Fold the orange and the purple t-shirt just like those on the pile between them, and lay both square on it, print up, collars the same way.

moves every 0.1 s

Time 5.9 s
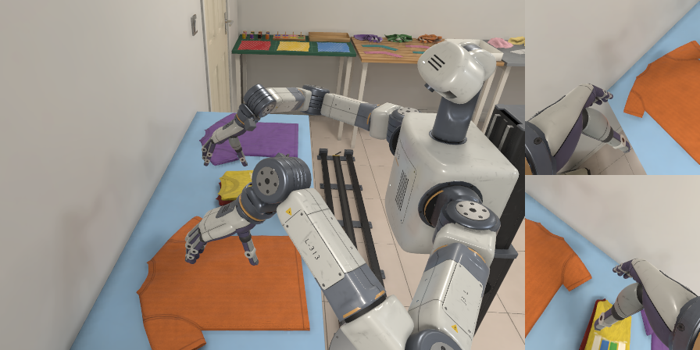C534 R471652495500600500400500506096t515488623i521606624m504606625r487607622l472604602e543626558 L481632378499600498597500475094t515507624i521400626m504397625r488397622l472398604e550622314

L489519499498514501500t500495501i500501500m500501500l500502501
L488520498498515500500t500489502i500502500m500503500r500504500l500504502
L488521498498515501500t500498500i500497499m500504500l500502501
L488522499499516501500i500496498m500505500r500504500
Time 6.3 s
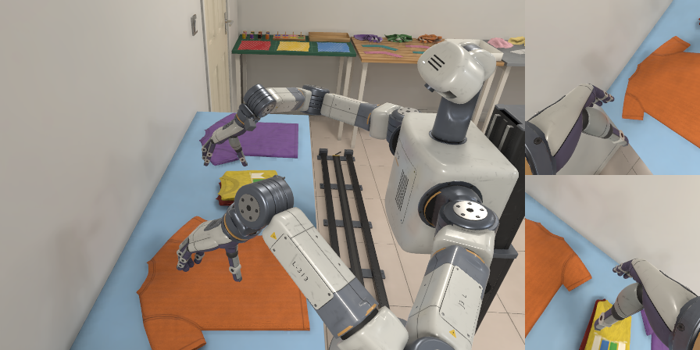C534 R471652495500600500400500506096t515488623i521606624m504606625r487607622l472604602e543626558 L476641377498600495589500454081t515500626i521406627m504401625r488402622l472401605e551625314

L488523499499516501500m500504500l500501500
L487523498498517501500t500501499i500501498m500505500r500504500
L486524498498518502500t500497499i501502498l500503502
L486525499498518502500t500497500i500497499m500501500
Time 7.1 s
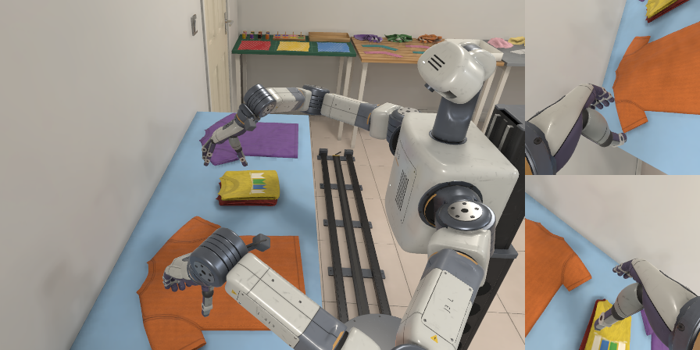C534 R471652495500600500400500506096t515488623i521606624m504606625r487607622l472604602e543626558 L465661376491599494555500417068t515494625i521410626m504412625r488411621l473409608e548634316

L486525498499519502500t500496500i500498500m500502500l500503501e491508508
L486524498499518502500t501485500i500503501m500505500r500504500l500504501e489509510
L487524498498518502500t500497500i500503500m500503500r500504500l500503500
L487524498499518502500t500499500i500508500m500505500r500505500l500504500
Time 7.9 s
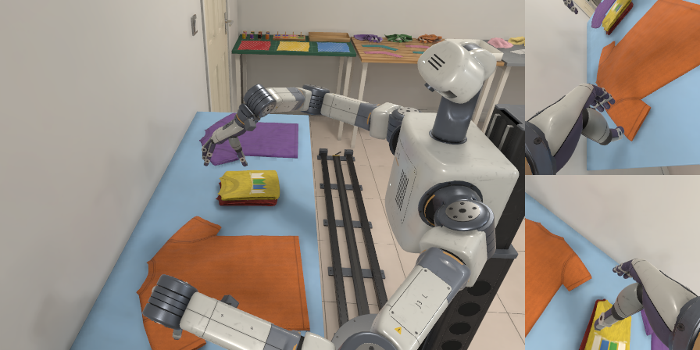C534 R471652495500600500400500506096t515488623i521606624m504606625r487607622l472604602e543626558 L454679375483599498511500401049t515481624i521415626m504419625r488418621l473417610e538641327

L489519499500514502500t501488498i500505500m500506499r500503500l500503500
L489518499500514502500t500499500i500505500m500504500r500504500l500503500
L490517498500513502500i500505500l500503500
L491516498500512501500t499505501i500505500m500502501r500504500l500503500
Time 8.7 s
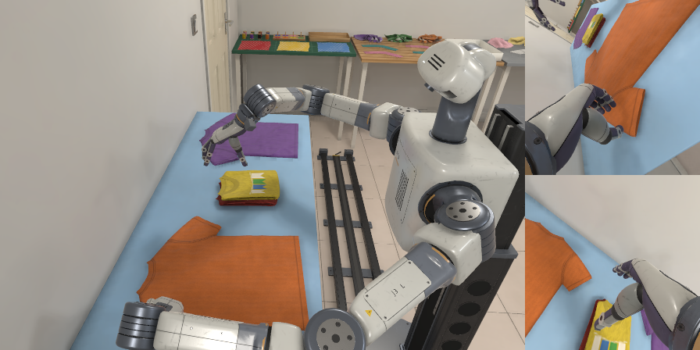C534 R471652495500600500400500506096t515488623i521606624m504606625r487607622l472604602e543626558 L447691374480598504480500402037t515477624i521425625m504426625r488425622l473423609e528644340

Lt500502500
Lm500499500
hold
hold
R500501499499500499500
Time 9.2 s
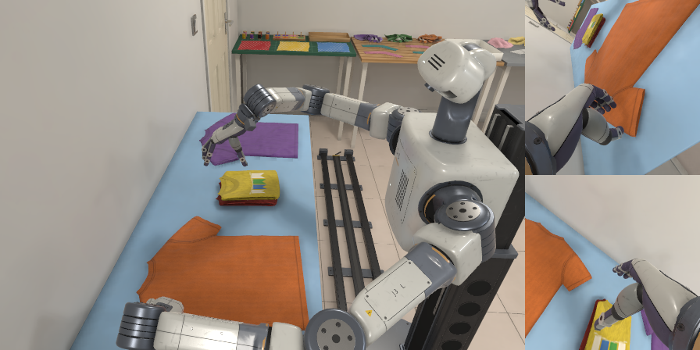C534 R471652495500600500400500506096t515488623i521606624m504606625r487607622l472604602e543626558 L447691374480598504480500402040t515481624i521426625m504425625r488425622l473423609e528644340

R501502496497500498500
R502504493494500498500
R504506491492499497500
R505507489489499495500
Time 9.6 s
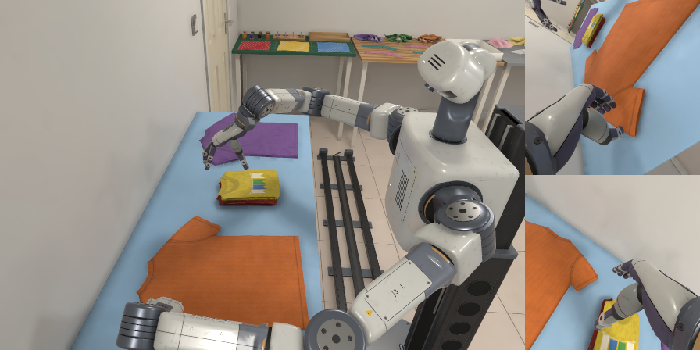C534 R472653491504599491400505505096t515488623i521606624m504606625r487607622l472604602e543628558 L447691374480598504480500402040t515481624i521426625m504425625r488425622l473423609e528644340

R505508486487500493500
R506508483484501492500e501506500
R507507480482501491500e502506501
R508504479480501490500e504509503
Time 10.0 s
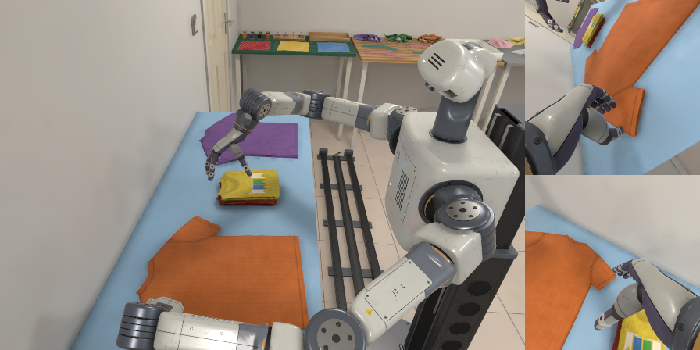C534 R475656484514595471401516504096t515488623i521606624m504606625r487607622l472604602e544631559 L447691374480598504480500402040t515481624i521426625m504425625r488425622l473423609e528644340

R509502477477502489500e504510503 L500500500
R509499477475503488500e505512503
R509495476473504487500e505511503
R509490476471504485500e506513503
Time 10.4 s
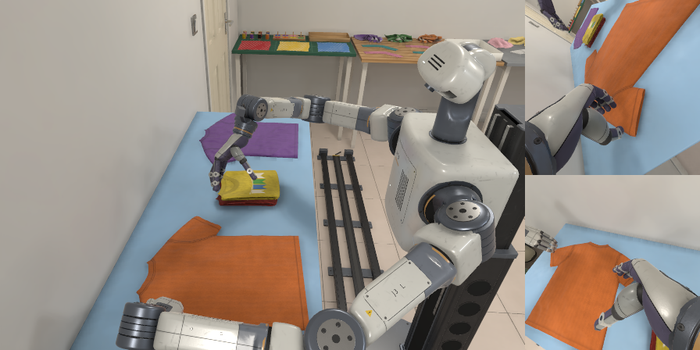C534 R479655473527576441405532499096t515488623i521606624m504606625r487607622l472604602e546635559 L447691374480598504480500402040t515481624i521426625m504425625r488425622l473423609e528644340

R508485477469505484500e505513502
R505480479469506483500e506511503
R504476481469506483500e505510502
R503471483468506482500e505509502
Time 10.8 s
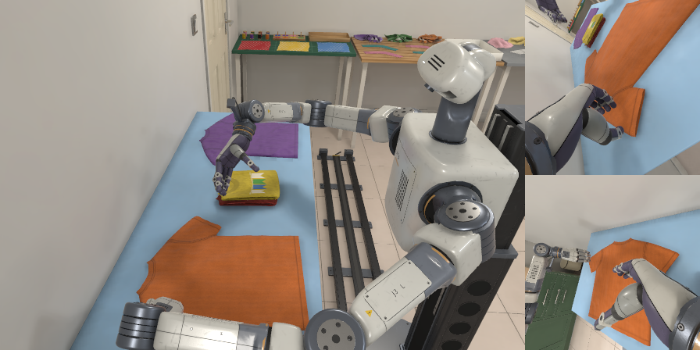C534 R482646463534535413415551487096t515488623i521606624m504606625r487607622l472604602e548640560 L447691374480598504480500402040t515481624i521426625m504425625r488425622l473423609e528645340

R501468486468507481500e504506502
R499466488468507480500e504505502
R497465491469506479500e503503502
R495467493471506479500e502499502
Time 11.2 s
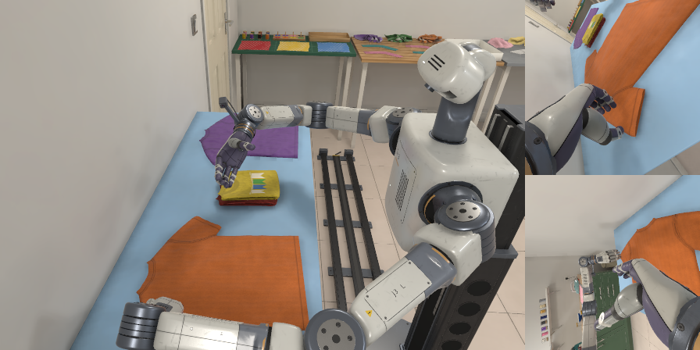C534 R481628457527479406431564466096t515488623i521606624m504606625r487607622l472604602e549642561 L447691374480598504480500402040t515481624i521426625m504425625r488425622l473423609e528645340

R493469496472506478500e501499501
R490471498473507476500e500496501
R487477500476507475500e500496501
R483483502478508473500e499493501
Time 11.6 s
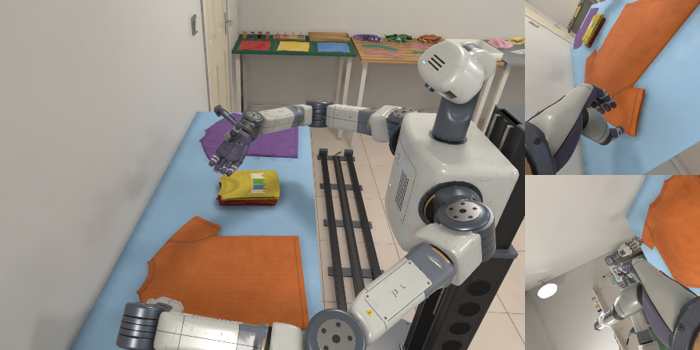C534 R475615457503441420449568447096t515488623i521606624m504606625r487607622l472604602e549640562 L447691374480598504480500402040t515481624i521426625m504425625r488425622l473423609e528645340

R480491504479509471500e500492502
R477500506481511469500e500493502
R476509507483511468500e500495501
R477518508485511466500e499495500
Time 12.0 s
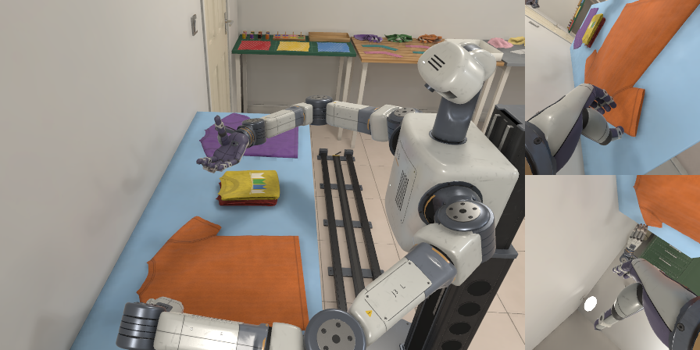C534 R466615460468429437469570436096t515488623i521606624m504606625r487607622l472604602e549638562 L447691374480598504480500402040t515481624i521426625m504425625r488425622l473423609e528645340

R477527508487511464500e499492501
R480535505489511463500e497493499
R484543501491510462500e495492497
R489548495492509460500e492494494
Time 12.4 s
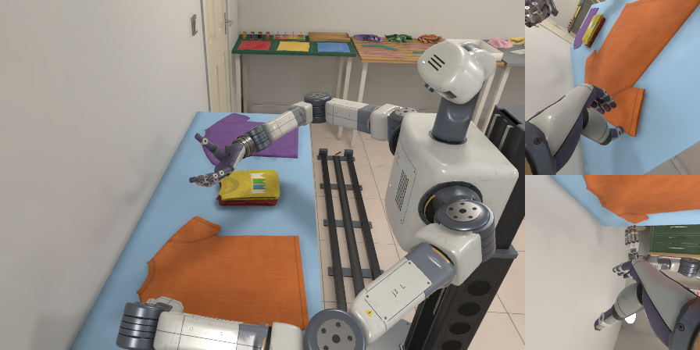C534 R455632463422453458499568426096t515488623i521606624m504606625r487607622l472604602e548635562 L447691374480598504480500402040t515481624i521426625m504425625r488425622l473423609e528645340

R495553487492508458500
R501556476492507455500
R509557463493506453500e475494475
R517552451494505452500e470495466
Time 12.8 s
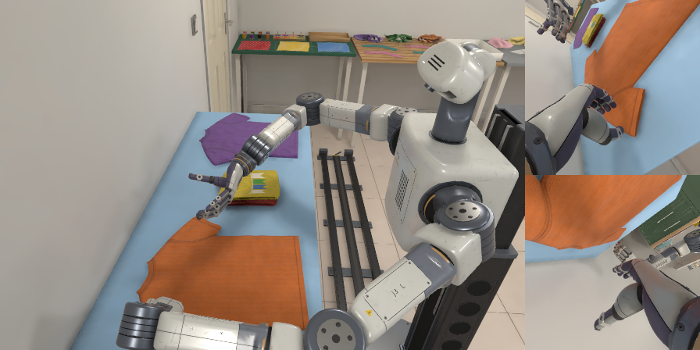C534 R456657452405506469530550419096t515488623i521606624m504606625r487607622l472604602e541633555 L447691374480598504480500402040t515481624i521426625m504425625r488425622l473423609e528645340

R526547442495504453500e467498457
R532538439496503457500e469497454
R537531442499503461500
R540525447501503465500
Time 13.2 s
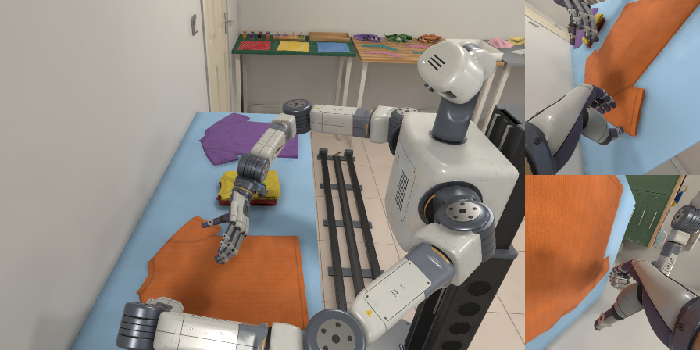C534 R470675428423558473547522415096t515488623i521606624m504606625r487607622l472604602e528633537 L447691374480598504480500402040t515481624i521426625m504425625r488425622l473423609e528644340

R543520452503502467500e481497456
R545516456504502470500e485497459
R547512460505501472500e488497461
R547510465506501474500e490497461
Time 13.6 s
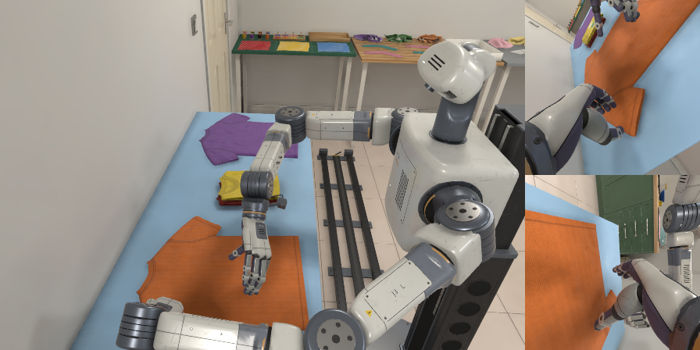C534 R490682410454586479551506414096t515488623i521606624m504606625r487607622l472604602e521632519 L447691374480598504480500402040t515481624i521426625m504425625r488425622l473423609e528644340

R545507470508501476500
R543504474508501479500
R540502478507500482500e496498469
R536501482507500484500e498497475
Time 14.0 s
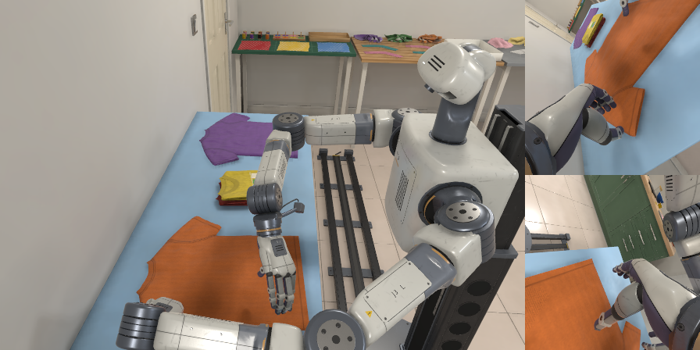C534 R508684400481598489552501414096t515488623i521606624m504606625r487607622l472604602e519631505 L447691374480598504480500402040t515481624i521426625m504425625r488425622l473423609e528645340

R532500485507500486500e499498477
R527499487506500489500e500499481
R523499490505500491500e500500484
R518499493504500493500e500499488
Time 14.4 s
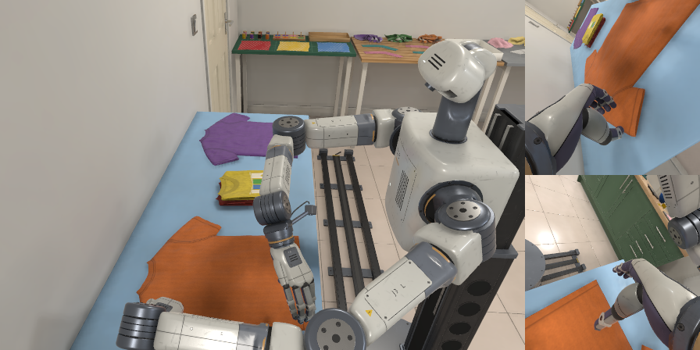C534 R520684396496600498552500414096t515488623i521606624m504606625r487607622l472604602e519630497 L447691374480598504480500402040t515481624i521426625m504425625r488425622l473423609e528644340

R512499495503500495500e500498491
R507499497502500497500
R504500499501500498500
R501500500
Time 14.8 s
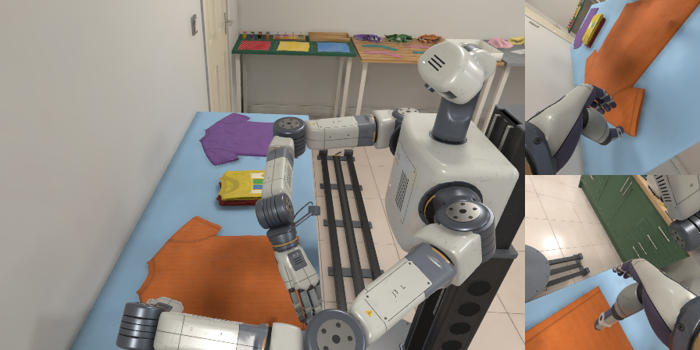C534 R523684395500600500552500414096t515488623i521606624m504606625r487607622l472604602e519630494 L447691374480598504480500402040t515481624i521426625m504425625r488425622l473423609e528645340

hold
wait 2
R500501500t500502500i500499500r500497500l500498501 L500501500
R500503501t500508502i500496501m500498500r500495500l500496502 L500502500
R500505501t500504501i500496501m500495500l500497502 L500503500
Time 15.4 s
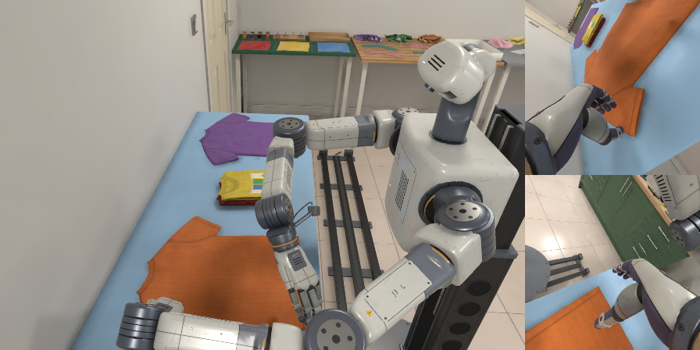C534 R523684395500600500552500414096t515491624i521604625m504606625r488604622l472602603e519630494 L447692374480598504480500402040t515481624i521426625m504425625r488425622l473423609e528645340

R500505501t500505501i500494501m500495500r500495500 L500503500
R499506500m500495500 L500503500
R499506500t500504501i500498500m500499500r500495500l500496502e501509501 L500503500
R500507500t500514501i500494501m500497500l500496502 L500503500
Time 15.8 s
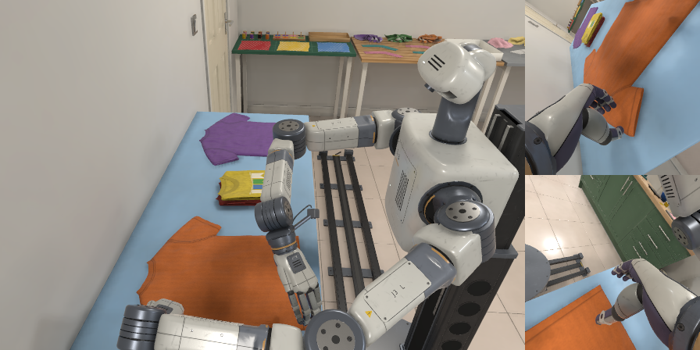C534 R522687395500600500552500414088t515496625i521598626m504600625r488598622l472600605e519632494 L447693374480598504480500402040t515481624i521426625m504425625r488425622l473423609e528645340

R500507501t500503500i500496500m500495500r500495500 L500504500501500500500
R499507501499500500500t500500499l500497501 L500504500
R499507501t500498499i500499499m500495500r500495500l500497501 L500504500
R499508500t500501499i500497499m500495500r500496500 L500504500
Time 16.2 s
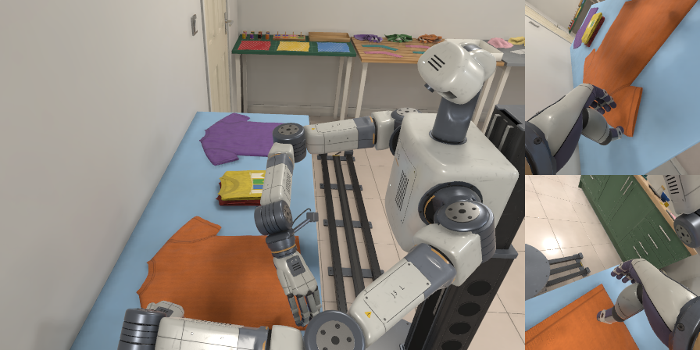C534 R522690395500600499552499414078t515501625i521593626m504595625r488593622l472595607e519635495 L447694374480598505480501402040t515481624i521426625m504425625r488425622l473423609e528646340

R499508500t500503500i500496500m500495500r500495500l501494502 L500505500
R500508500t500504500i500495500m500495500r500496500 L500505500
R500508501t500504500i500494500m500495500r500495500l500494502e502511502 L500505500501500500500
R500508501t500504500i500495500m500495500l500496501e502511501 L500504500
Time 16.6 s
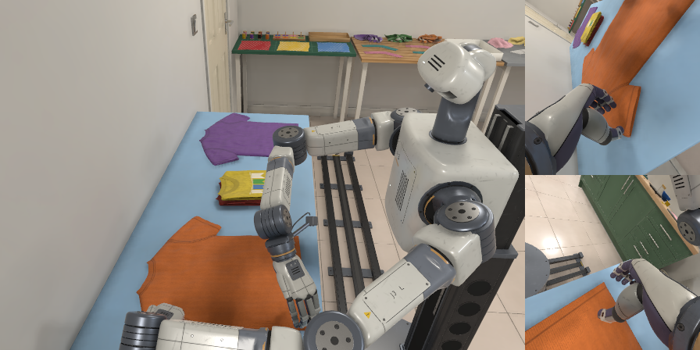C534 R522693395500600499552499414068t515505625i521587625m504588625r488587622l473589609e520638495 L447696374480598506480501402040t515481624i521426625m504425625r488425622l473423609e528647341

R499508501t500504500i500495500m500495500r500495500l500495500e501506500 L499504500
R499507500t500504500i500496500m500495500 L499504500
R500508500t500504500i500495500m500495500r500495500l500496500 L500505500
R500508501499499500500t500504500i500496500m500495500r500496500l500497500 L500504499501500499500
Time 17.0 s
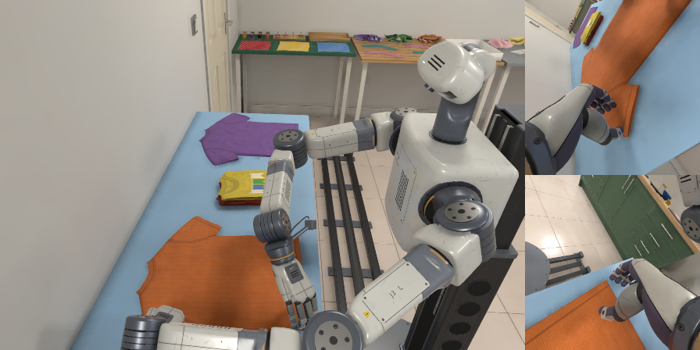C534 R522696396500600499552499414057t515510625i521581625m504582625r488582622l473583609e520640495 L447698374480598506480502402040t515481624i521426625m504425625r488425622l473423609e528648341

R500507501t500504500i500495500m500495500r500495500l500495500 L500504500
R499506501t500504500i500496500m500495500r500496500 L500503500
R500506500t500504500i500495500m500495500r500495500l500496500e502509500 L500503500
R500506500t500504500m500496500l500497500e502509499 L500503499
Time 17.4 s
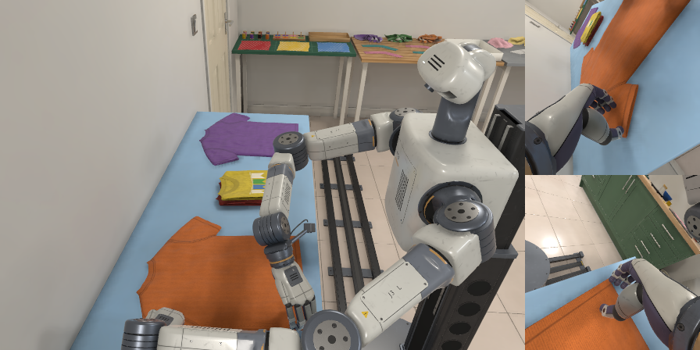C534 R522699396500600498553498415046t515514625i521576625m504576625r488576622l473578609e521643495 L447700374481598507480503402040t515481624i521426625m504425625r488425622l473423609e527648342

R500506500t500505500 L500503500
R499504500t500505500 L500503500
R500504500t500505500i500497500m500498500 L500503500
Rt500501500i501500500m499500500
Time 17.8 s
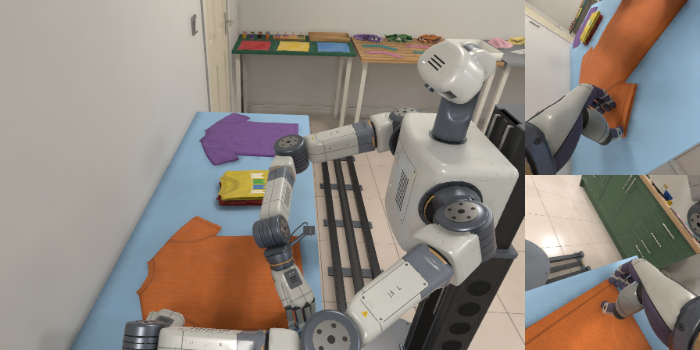C534 R522701396500600498553498415038t515520625i521573625m504573625r488574622l473576609e521645495 L447701374481598507480503402040t515481624i521426625m504425625r488425622l473423609e527649343

R500501500i500501500
Ri500501500m500501500
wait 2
R500501500 L500501500
R500502500 L500502500
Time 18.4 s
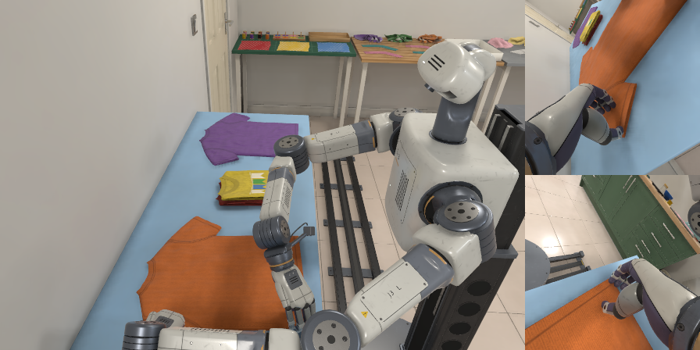C534 R522701396500600498552498415038t515520625i521573625m504573625r488574622l473576609e521645495 L447701374481598507480503402040t515481624i521426626m504425625r488425622l473423609e527649343

R500503500 L500503500
R500503500 L500504500
R500503500
Li501500500
Rt500501500
Lt500500501
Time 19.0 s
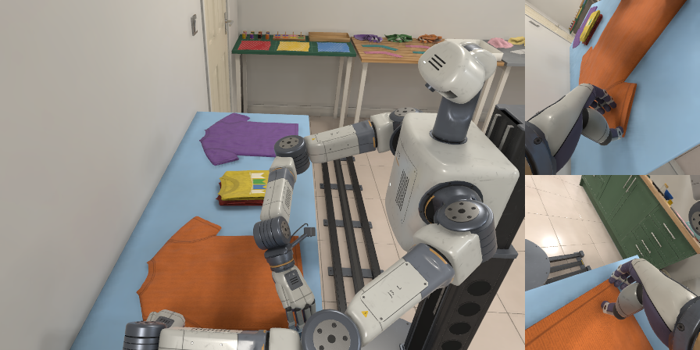C534 R522702396500600498552499415038t515520624i521573625m504573625r488574622l473576609e521645495 L447701374480598507480503402040t515481624i521426625m504425625r488425622l473423609e527649343

hold
R499503501t500504500i500499500m500499500r500494500l500494500 L500503500t501497500i500502500m500501500r500506500l500506500
R498502502t501509498i500496499m500498499 L500502501t501489498i500506499m500503500l500507500
Rt501517497i500492499m500496499 L500502502t502481496i499511498m500505499r500505500
R499502502t502523494i500488498m500493499r500498500l500498500 L500502502501500500500t502477493i499513497m500507498r500503500l500503500
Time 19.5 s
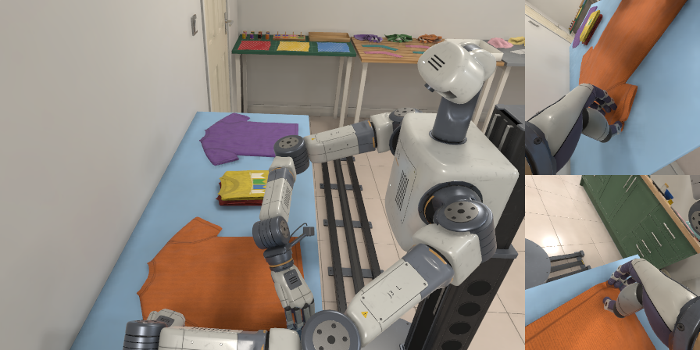C534 R521702397500600498552499415022t515531623i521567624m504570624r488568622l472570609e521646495 L447702375480598507480503402020t516467622i521434624m504429624r488431622l473429610e527649343

R499501502t502524492i499487497m500492498r500498500l500498500 L500501502t502479493i500513497m500508498r500504500l500503500
Rt502515495i499490498m500493499r500496500l500496500 L500500502t501489496m500506499r500504500l500504500
R498500502t500505499i500495499m500495499r500495500l500494500 L500500502t500497500i500505500m500504500r500505500l500505500
R498500502t500499501i500497499m500497500r500495500l500495500 L500500502t499502502i500502500r500504500l500505500
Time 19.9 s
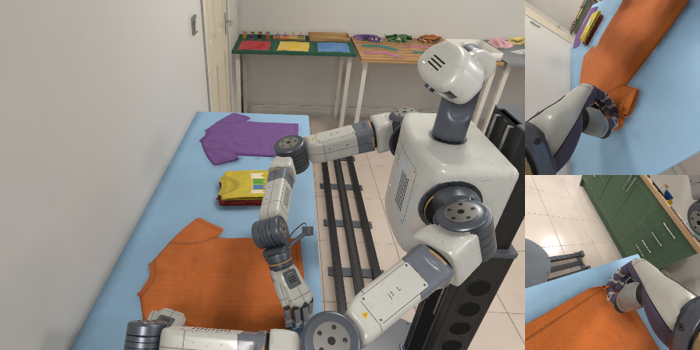C534 R521702397500600498553498415000t517546619i521560623m504563623r488563622l472565609e521646496 L447702376480598508480504402000t517455618i521442623m504437623r488437622l472434610e528649343

R498500502t500499501i500497499r500495500l500496500 L501500502i500502500m500502501r500504500l500504500
R499500502t500496502i500498500m500499501l500497500 L501500503t499502502r500504500l500504500
R499500502t500499501i500497500m500499501 Lt500500501m500502500
R499500502m500498500r500498500l500498500 L500500502t500500501i500501501m500502500r500503500l500503500
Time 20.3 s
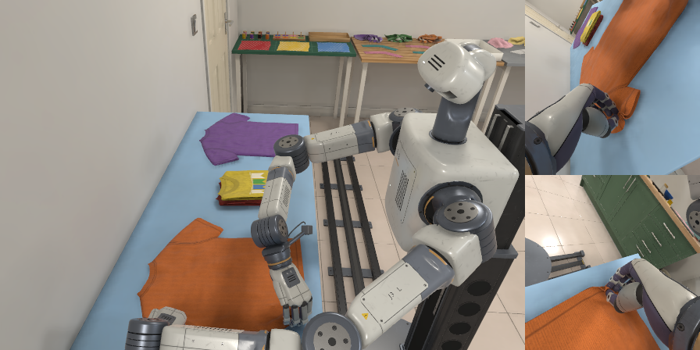C534 R521702398500600498553498415002t516543620i521558623m504561624r488560622l472562609e521646497 L447702376480598508480504402001t516457620i521443623m504438624r488441622l472439610e528650343

R498500502t500506498i500495499m500497499l500498500 L500500502t500495499i500504500m500503500
Rm500497499r500498500 L500500503r500502500l500502500e499497499
R499501502t501514494i500491497m500495499 L500501503t502486494i499509497m500506498r500502500l500502500
R499501502t502518491i500488495m500494498r500499500l500499500 L500501503t503482491i499511496m500507498r500503500l500503500
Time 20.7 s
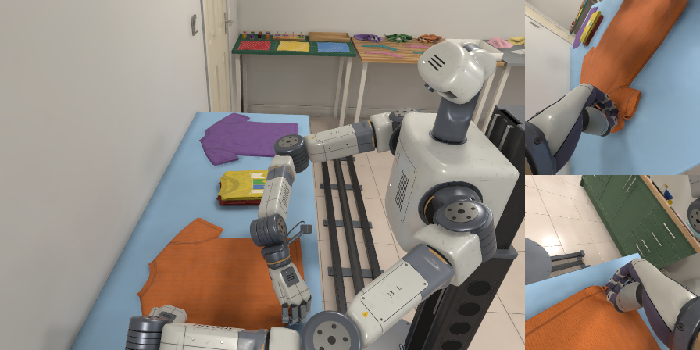C534 R520702399500600498552498415000t516544620i521558624m504559624r488557622l472560609e521646497 L447702377480598508480503402000t516454620i521445624m504442623r488443622l472441610e528649342

R498500503t502519491i499487495m500494498r500498500l500498500 L501501503t503482491i499512495
L501501502i499513495m500504499r500502500l500502500
R499500502t502519491i499486495m501494498 L500501501t503484492i499514495r500502500l500502500
Ri500485495m501493498r500499500l500498500 Lt504483491i500515494m500504499
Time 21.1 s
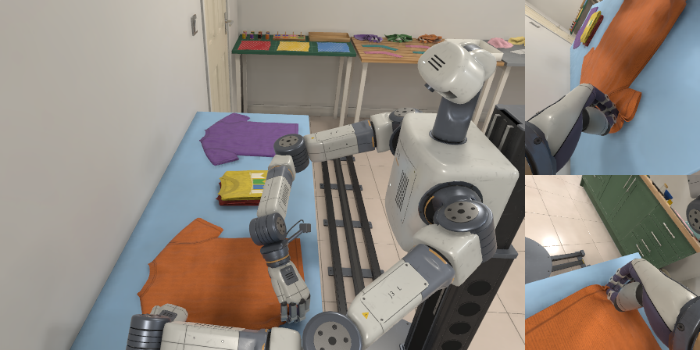C534 R520702400500600498552498415000t516545621i521558624m504558624r488556622l472558609e521646498 L447701378480598508480504402000t515451619i520445624m504447622r488446622l472445610e528649342

R499501500t503520490r500499500 Li500515494r500502500l500502500
Ri499484494m500492497r500498500 Lt504483491i499515494m501504499
R500501500t502521490m500492497l501499500 Li498515494r500502500l500502500
Rr500498500 Lt504483491
Rt502522489i499484493m501492496l500499500 Lm500504498
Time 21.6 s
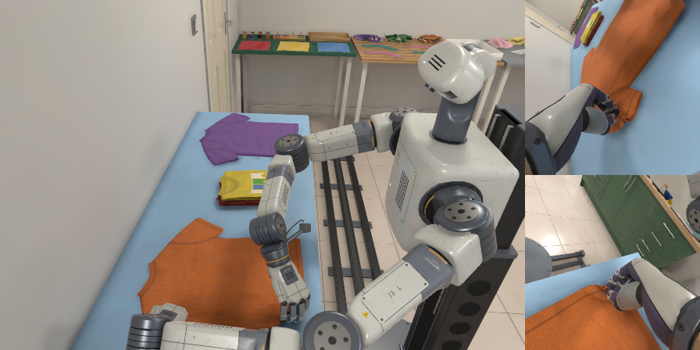C534 R520702400500600498553498415000t517545621i521557625m504558625r488554622l472556609e521646498 L447701379480598508480504402000t515450619i522446625m505448623r488448622l472447610e528649342

Ri499483493m501491496l500498500 Lt503482491i497515493
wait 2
Rr500499500 Li499516493m500505498r500501500l500501500
Lt504482490
Li498516493
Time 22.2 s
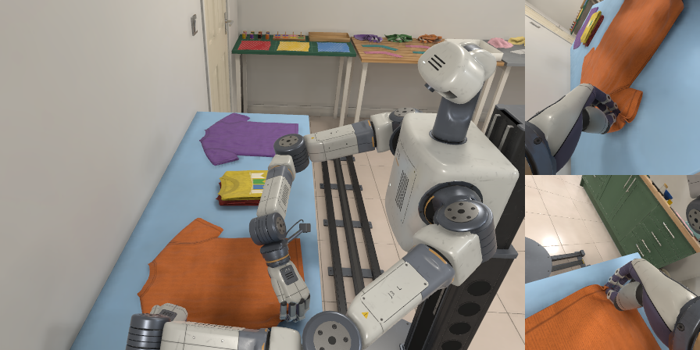C534 R519702400500600498552498415000t517545621i522557625m504557625r488552622l473554609e521646498 L447701379480598508480504402000t515449620i523447625m504448623r488449622l472448610e528649342

hold
Lr500501500
hold
R500501500500501500500 L500499500
R500499500500503499500 L500494501499499500500
R500498500499505499500 L500489502499498500500
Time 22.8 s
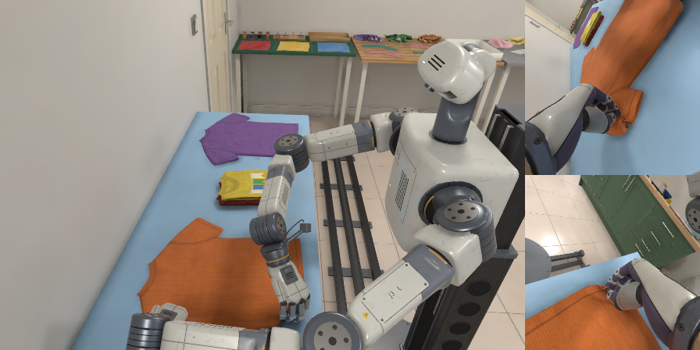C534 R519702400501600498551498414000t518545621i522557625m504557625r488552622l473554609e521646499 L448701379480598507481503402000t514448619i523449624m504448623r488451622l472448610e528649342

R500496501499506500500 L500485503499498500500
R500495501499507500500 L500484505499498501500
R500495501499507499500t502520489 L500483507499498501500
R500496502499507499500i497482493m500497499 L500483509499497500500r500498500
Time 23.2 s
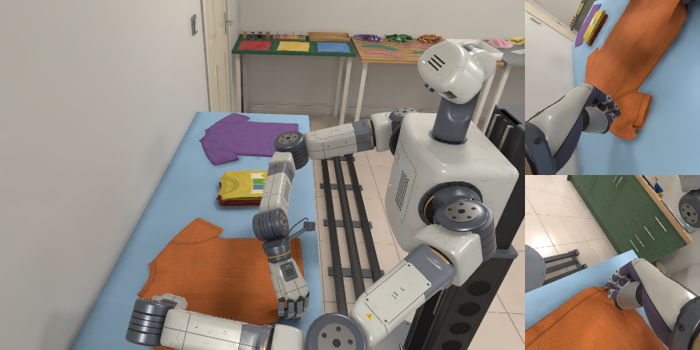C534 R519700400501600497543497410000t516548620i523558625m504551622r488552622l473554609e521645502 L448694380479598505483501401000t514448619i523449624m504448623r488451622l472448610e529647340

R500495503499508500500 L499483511498497500500t503490495i497509497m501504499l501499500
R500495504499508500500 L500483514498497500500t501498499i498505499m500501500
R501495504499508500500t505520490r500499500l500499500 L500483516499497500500t500506502i498501500m500499501
R500495504499509499500i500481492e499491510 L500484518499496500500t500509502i499500500
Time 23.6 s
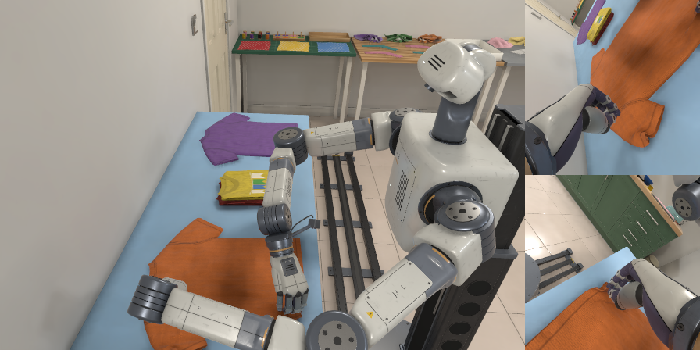C534 R519698401501600495534495406000t514548620i519558625m504550622r488552622l473554609e521643506 L448688385479598502487499401000t514450620i523447625m504448624r488449622l473447610e528645339

R500495504499509499500m500498499 L500487520499497500500t500508502m500498501
Ri501480492m501497499r500499500l500499500 L500493513i500500501
hold
Rt504520489 Lt500506502i500502500m500503500
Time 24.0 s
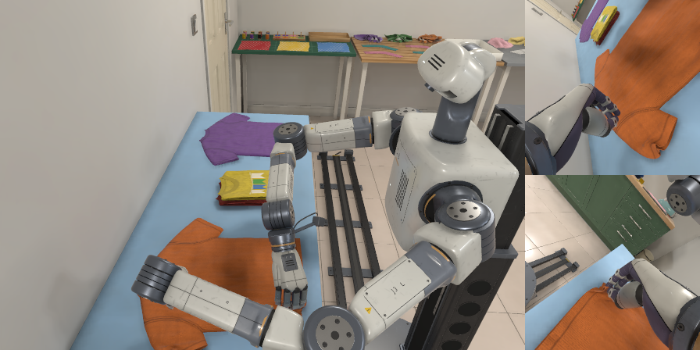C534 R520697403501600494524494403000t516549621i523558626m505550623r488550622l472552609e521641508 L448684391479598500491498400000t514458622i522446626m504446625r488449622l473447610e527643340

Rm500496499l500499500 Lt500503502
Rr500499500 L500500500
Rm500496498 Lt501499501
Rt503519490 Lt501498500i499501500m500501500
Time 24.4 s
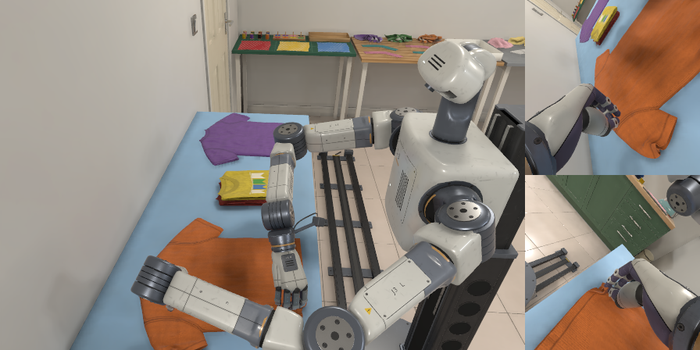C534 R520697402501600494525494403000t515551620i525556626m504550623r488550622l472551609e521641508 L448684391479598500491498400000t514461624i522448626m504449625r488449622l473447610e527643340

Lt501497500
Li499503499
Lt502486495i499510496m501504498
Lt504474488i498515493m501507496
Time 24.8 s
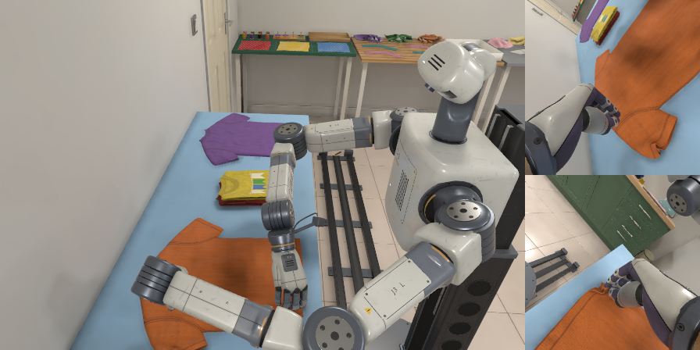C534 R520697402501600494525494403000t515552620i525556626m504551623r488549622l472551609e521641508 L448684391479598500491498400000t514458624i521450626m504450625r488449622l473447610e527643340

Lt503483493i499510496m501505498
L500500499t503488495i500508497m500503499r500499500l499499500
L500501498500499499500t502498498i502500499m500497500r499495500l499495500
L500501496500498498500t501511501i501489501m500492501r500493499l500493500
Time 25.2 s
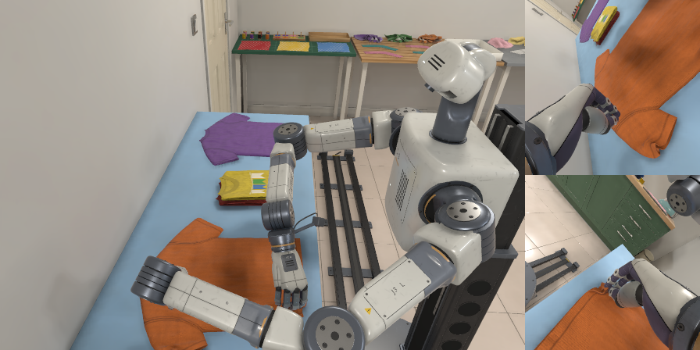C534 R520697402501600494525494403000t515552620i525556626m504551623r488549622l472551609e521641508 L448684390480598500491498400000t514456623i521449626m504450625r488447622l472446610e527643340

L500502495500498497500t500515501i501486501m500488501r500489500l500491500
L499502495500498497500t500514502i501487501m500488501l499490500
L499503495500498497500t500510501i500492500m500490500r500491501l500491500
L500504495500498498500t500507500i499494499m500492499r500492500l501492500
